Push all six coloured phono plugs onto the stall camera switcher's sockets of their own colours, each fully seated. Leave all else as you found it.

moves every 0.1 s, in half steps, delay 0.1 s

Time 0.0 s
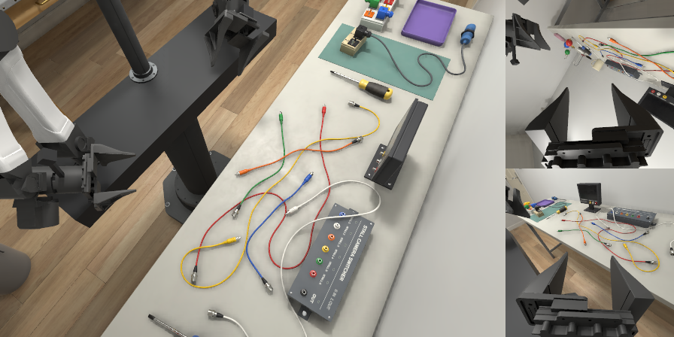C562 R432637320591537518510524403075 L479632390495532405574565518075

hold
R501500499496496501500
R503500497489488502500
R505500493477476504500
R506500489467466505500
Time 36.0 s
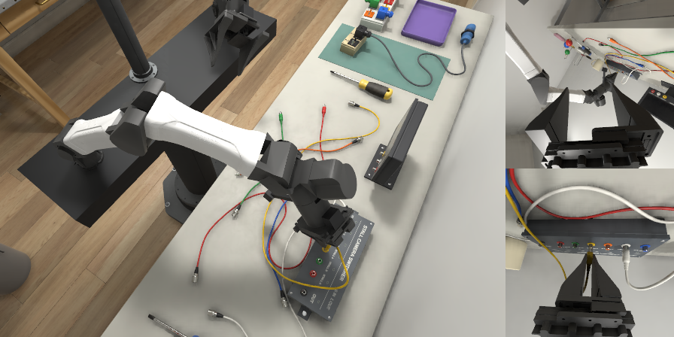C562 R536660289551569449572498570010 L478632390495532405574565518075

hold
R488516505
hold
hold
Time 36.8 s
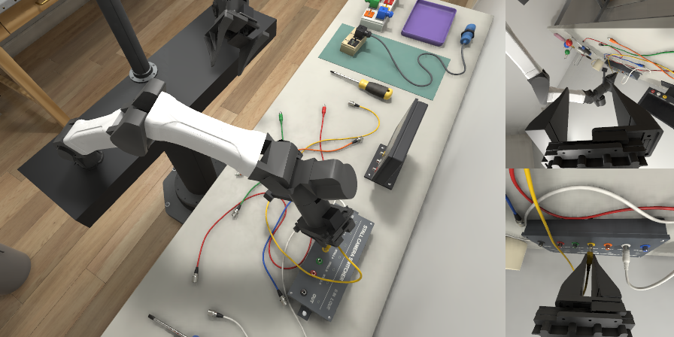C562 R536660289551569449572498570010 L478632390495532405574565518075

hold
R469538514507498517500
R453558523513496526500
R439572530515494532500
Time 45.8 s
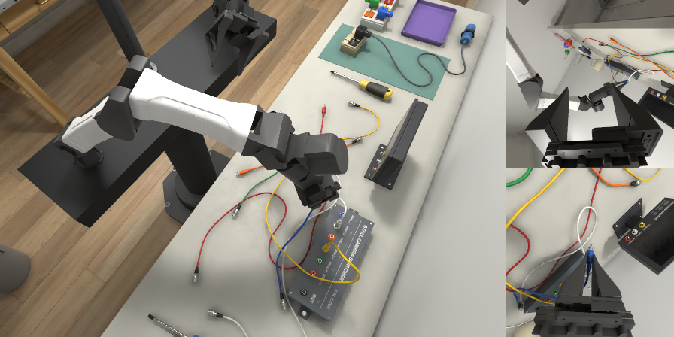C562 R538650325559581498578444528010 L478632390495532405574565518075

R529474464434470486500
R528474459434472489500
R527474458434474492500
R527476458435478496500
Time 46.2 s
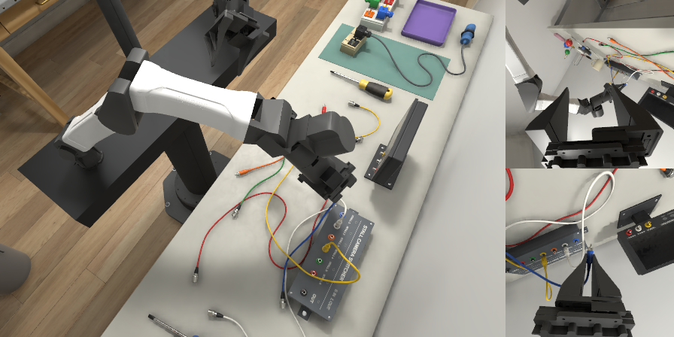C562 R542646318567571477565458563010 L478632390495532405574565518075

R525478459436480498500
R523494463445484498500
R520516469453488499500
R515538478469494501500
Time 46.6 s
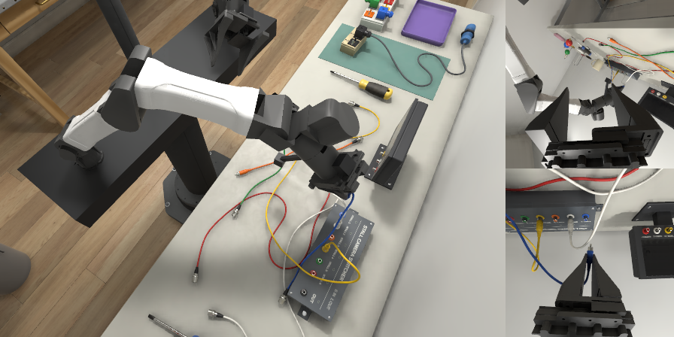C562 R547644311572558461556486581010 L478632390495532405574565518075

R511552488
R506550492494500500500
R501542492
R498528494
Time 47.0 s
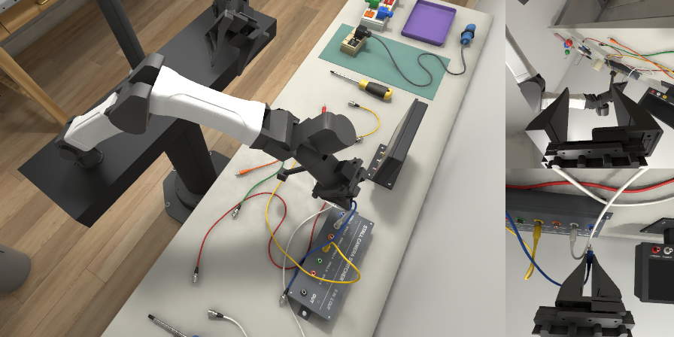C562 R549652308573553456555494583010 L478632390495532405574565518075

hold
hold
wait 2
R497510497502502506500
R497512497504506510500
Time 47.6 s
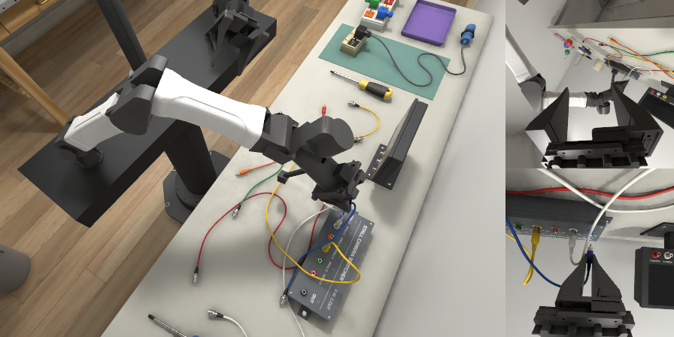C562 R549654308573553456555494583010 L478632390495532405574565518075

R497510497506508513500
R495508497506508513500
R493506498506506510500
R493506498504504507500
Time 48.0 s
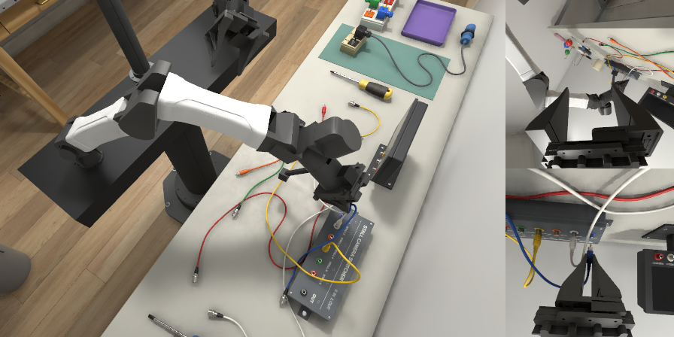C562 R549655308568558455558494581010 L478632390495532405574565518075

R493506498502502506500
R495506497501502504500
R496504498
hold
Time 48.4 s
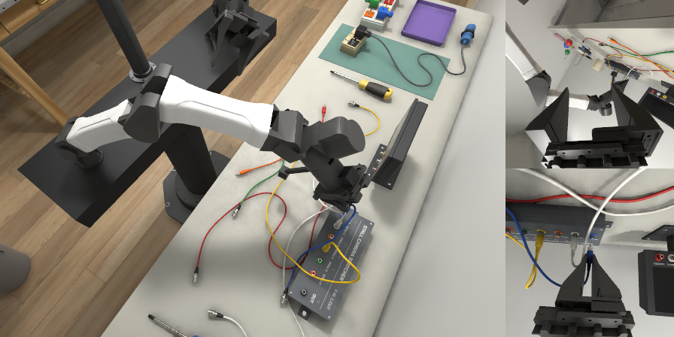C562 R548655308566561456560494580010 L478632390495532405574565518075

hold
hold
hold
R496510498501500504500
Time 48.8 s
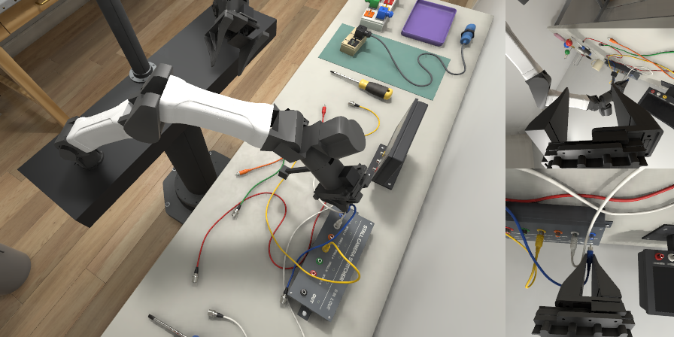C562 R549655308566561456560494580010 L478632390495532405574565518075

R497514500
R497514500501500504500
R494516500
R490526501501500507500
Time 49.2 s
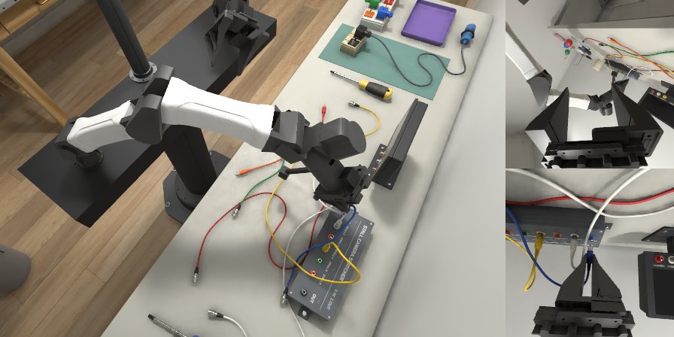C562 R549657308565562456559494580010 L478632390495532405574565518075

R484536503502500511500
R486528502
hold
R484522500
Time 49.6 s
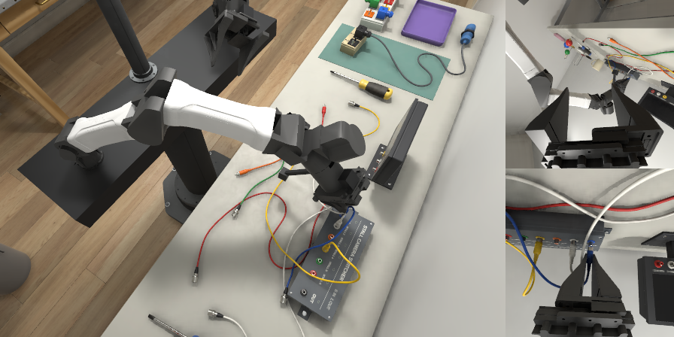C562 R548659308565563457559495580010 L478632390495532405574565518075

hold
hold
R464544508504500520500
R447568515508498533500
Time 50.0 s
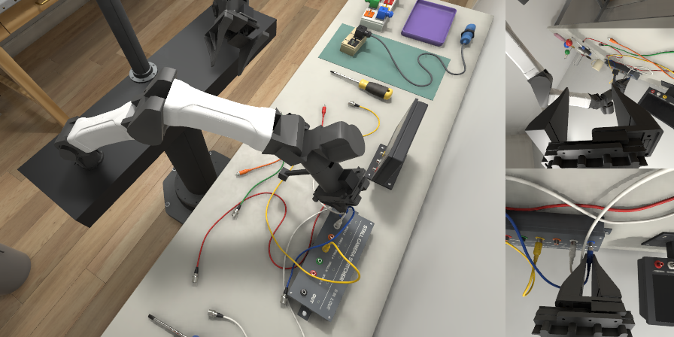C562 R548659308565563457559495580010 L478632390495532405574565518075

R429582520509496540500
R416596526510494547500
R405608528511494552500
R392618529512494556500
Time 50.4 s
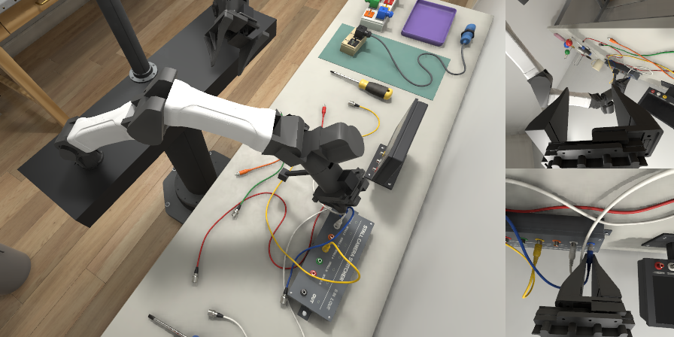C562 R548661309564564458558495581010 L478632390495532405574565518075

R382622527516496563500
R374624526517496570500
R371622532521494575500
R369620533521494575500
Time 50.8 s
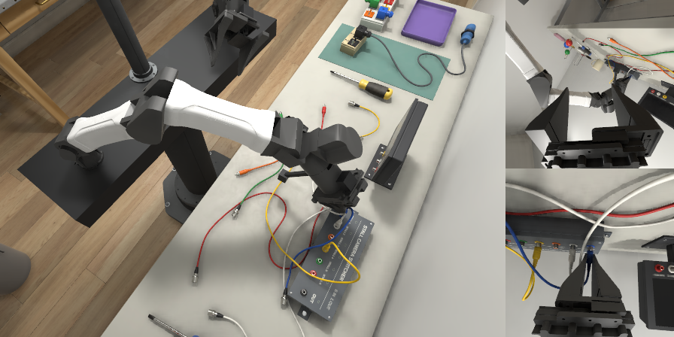C562 R547664309563565458559495581010 L478632390495532405574565518075

R367622540
R366624541518492569500
R364624540
hold
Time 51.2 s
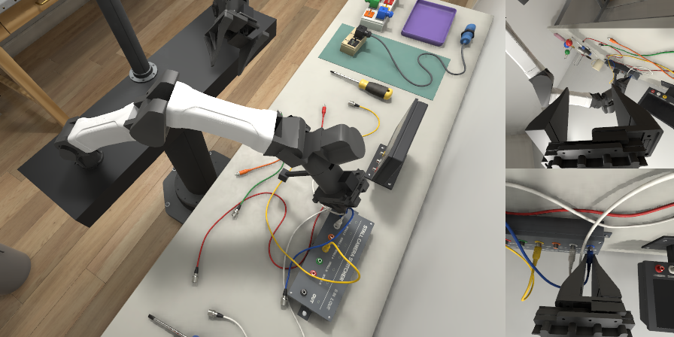C562 R547664310563566458559496581010 L478632390495532405574565518075

hold
R389604529515494559500
R414582523510496547500
R438560517506498534500
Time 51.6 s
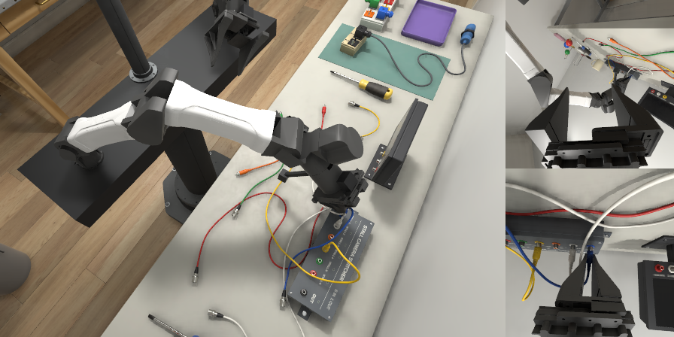C562 R547663310564564458559495581010 L478632390495532405574565518075

R457542509504498523500
R480520504503500513500
R499500501501500504500
R503492497500500500500
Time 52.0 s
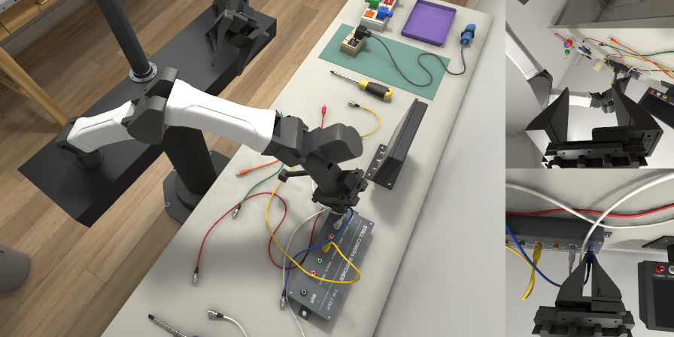C562 R548661309564562456560495580010 L479632390495532405574565518075

R506490500500500497513
R503496503
R497500505501500501500
R484494509
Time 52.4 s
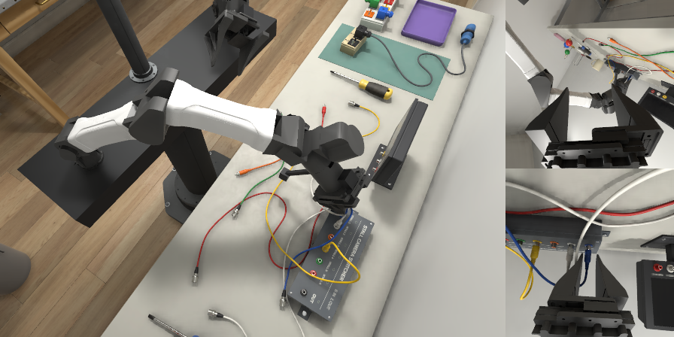C562 R549660309565562456560494580023 L478632390495532405574565518075

R474480515
R460458525
R450438534500500503500
R439428543495494510500
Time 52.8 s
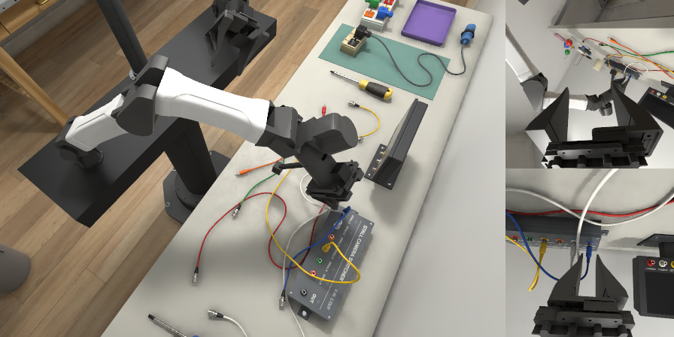C562 R544655313564563457559495580023 L478632390495532405574565518075

R430434548492488521517
R428464548485478537500
R431498545481470548500
R432518541481466554500
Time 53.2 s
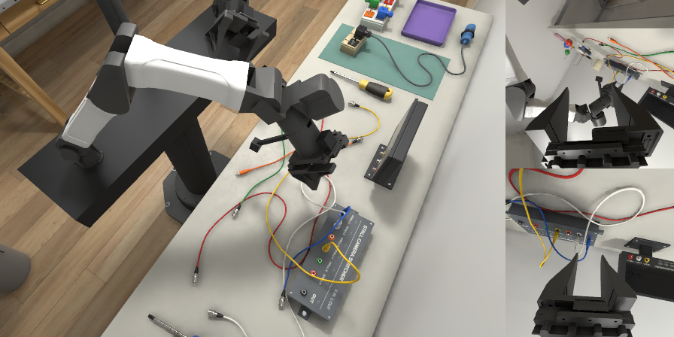C562 R531646322557571458551510586040 L479632390495532405574565518075

R433522536481464557500
R434526531481462557500
R435526529481462557500
R433526527482460556500
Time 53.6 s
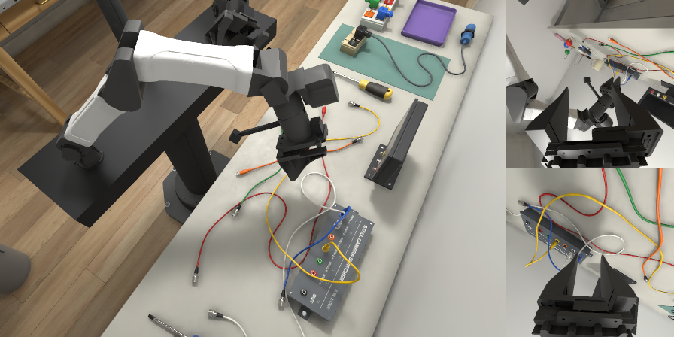C562 R519650329538584461520534592040 L478632390495532405574565518075

R435524526484460554500
R435522523487460554500
R435522520487458554500
R437520519487458554500
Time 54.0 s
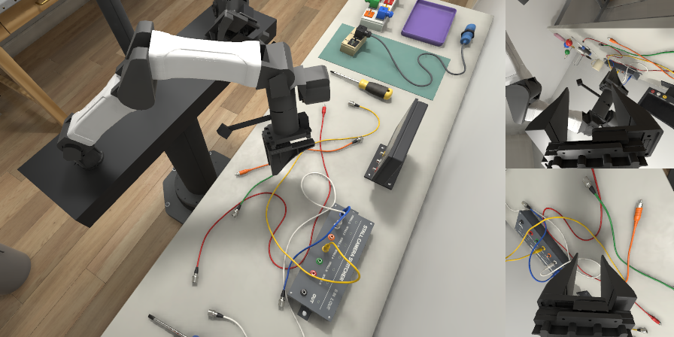C562 R506655334518590459482543588040 L478632390495532405574565518075

R439520519488456556500
R444520518490458555500
R447520515490458555500
R452520513491462550500
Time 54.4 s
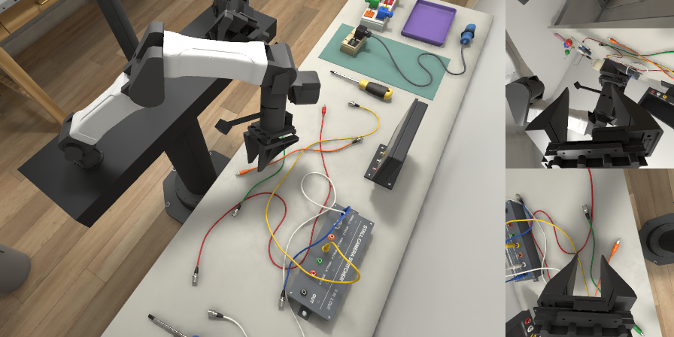C562 R495659337497589455444536575040 L478632390495532405574565518075

R460522512493466546500
R470532511495474537500
R478540509497484527500
R485540508498492515500
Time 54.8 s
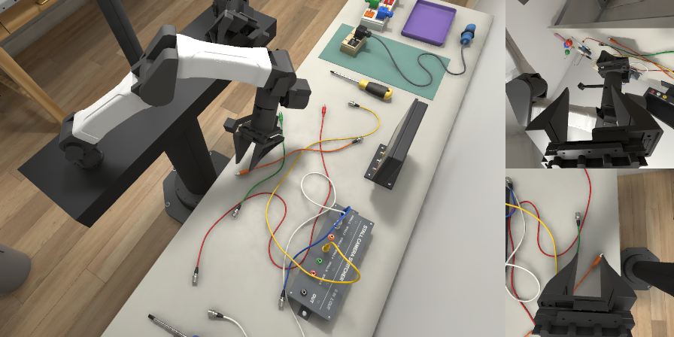C562 R488664340483585449423520560040 L478632390495532405574565518075

R491530505
R496518501
hold
hold
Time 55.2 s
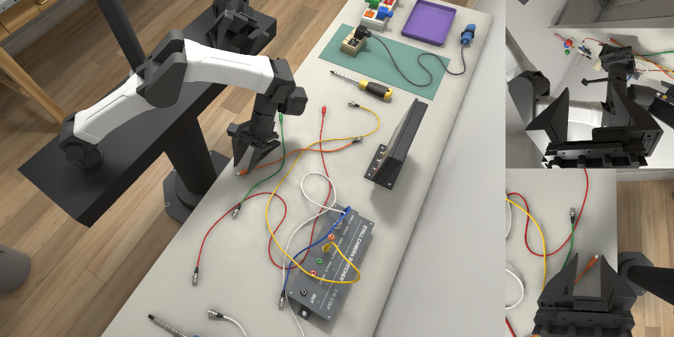C562 R487669340480583448421517559040 L478632390495532405574565518075

hold
R498514504500500503494
R498528507
R498534507
R500532506
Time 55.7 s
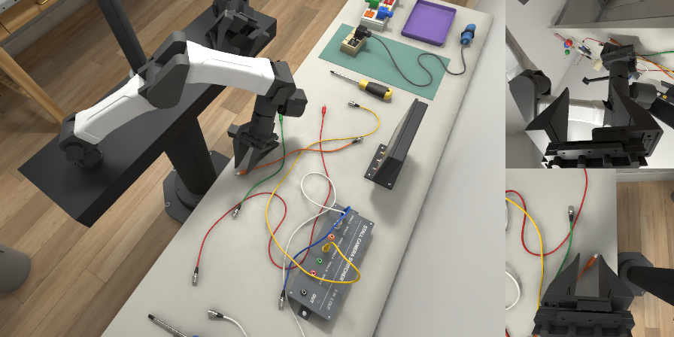C562 R486671341479583448421516558034 L478632390495532405574565518075

R500528503
R499524501
hold
R500510500501500499500
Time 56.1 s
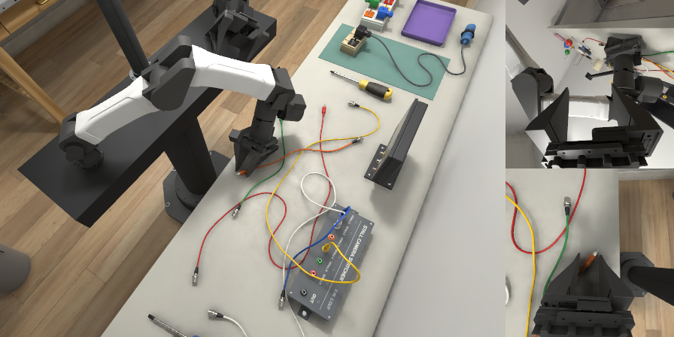C562 R486676342479583448420516558034 L478632390495532405574565518075

hold
R498510504503500500466
hold
R500510503504502499500
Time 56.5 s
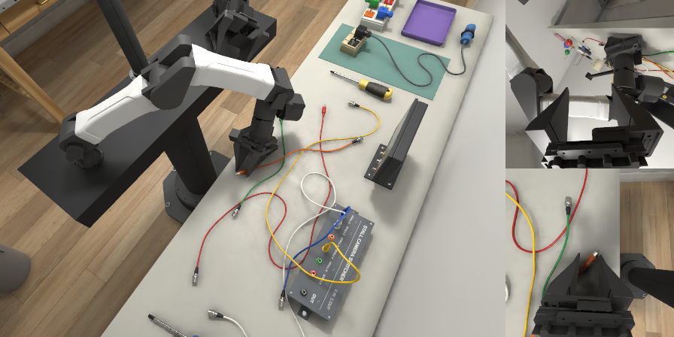C562 R486676341479582447420517557032 L478632390495532405574565518075

hold
hold
hold
R501490507
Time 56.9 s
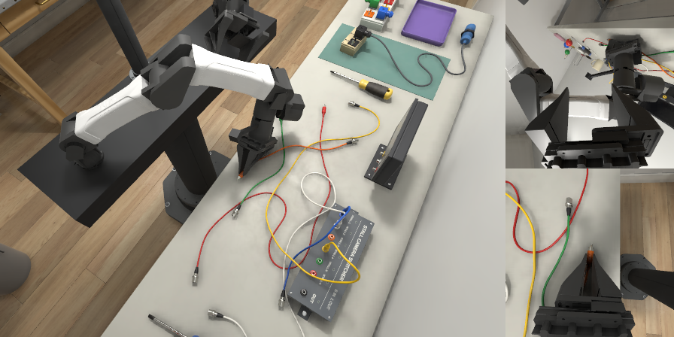C562 R486676341480582447420517557010 L478632390495532405574565518075

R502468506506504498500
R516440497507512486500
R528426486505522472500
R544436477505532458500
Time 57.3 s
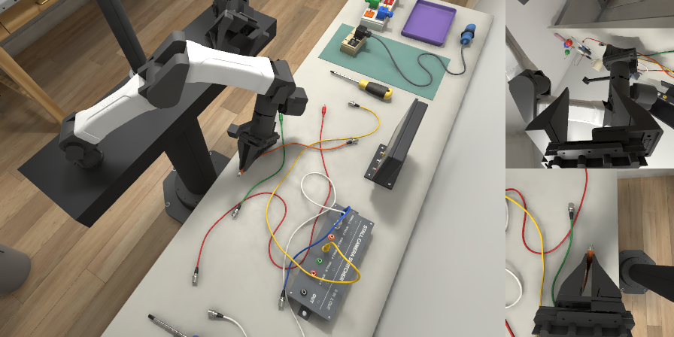C562 R488668340482585450424520561010 L479632390495532405574565518075

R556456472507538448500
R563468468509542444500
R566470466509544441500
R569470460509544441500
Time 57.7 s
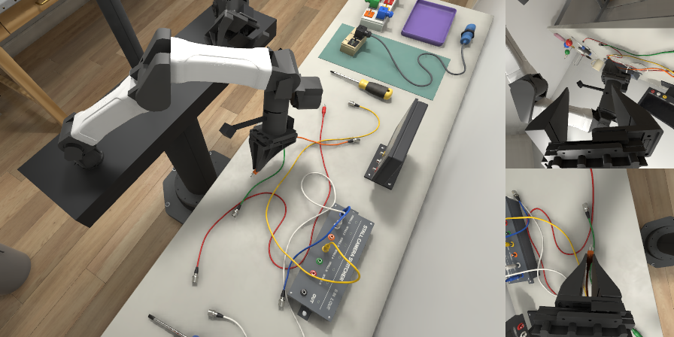C562 R498660335500590456451538578010 L478632390495532405574565518075

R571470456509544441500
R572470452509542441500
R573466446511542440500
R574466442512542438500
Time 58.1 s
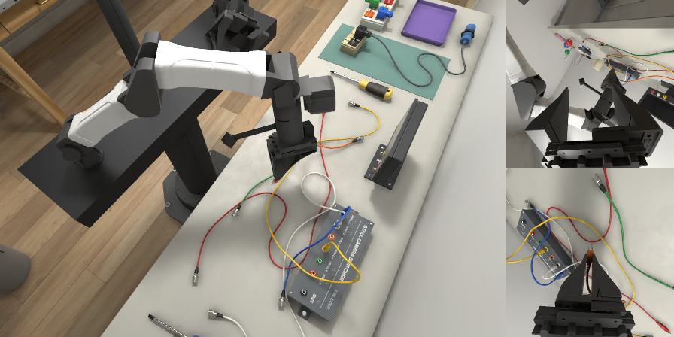C562 R512655326522588458492544589010 L478632390495532405574565518075

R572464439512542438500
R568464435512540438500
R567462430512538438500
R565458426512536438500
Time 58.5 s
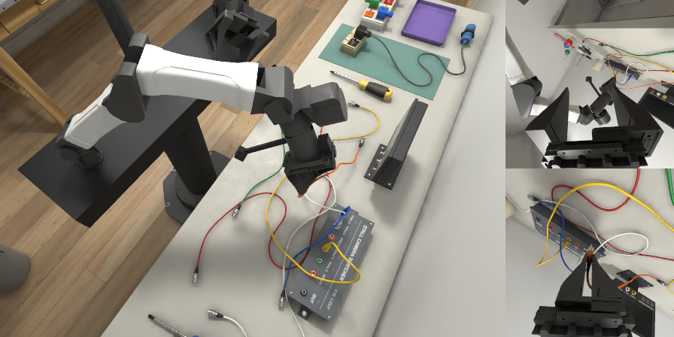C562 R525648315545578456532532589010 L478632390495532405574565518075

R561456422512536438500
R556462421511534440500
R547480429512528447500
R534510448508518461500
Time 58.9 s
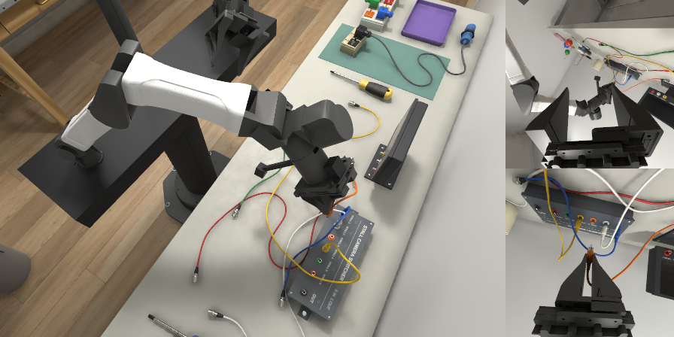C562 R536642300561561449559508580010 L479632390495532405574565518075

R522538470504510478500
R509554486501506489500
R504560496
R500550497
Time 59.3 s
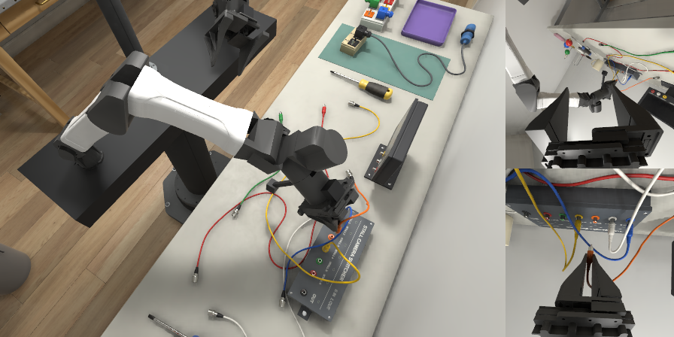C562 R540649295565553446565497576010 L478632390495532405574565518075

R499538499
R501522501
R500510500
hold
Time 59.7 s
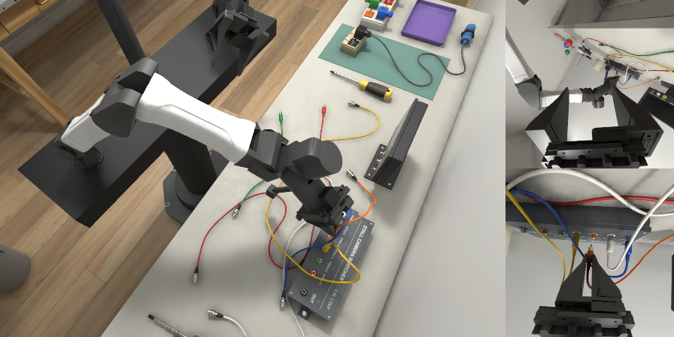C562 R540655295565553446565497576010 L479632390495532405574565518075

hold
hold
hold
hold
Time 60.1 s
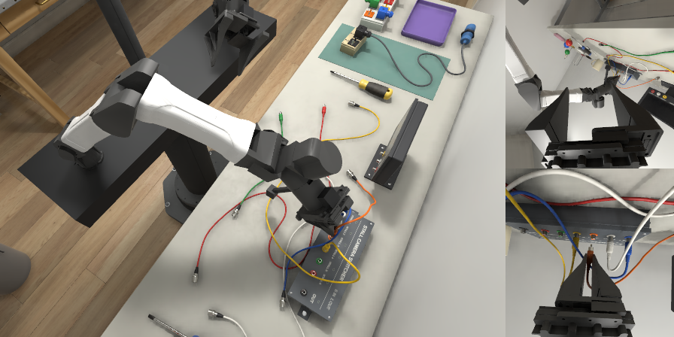C562 R540655295565553446565497576010 L478632390495532405574565518075

hold
hold
hold
hold
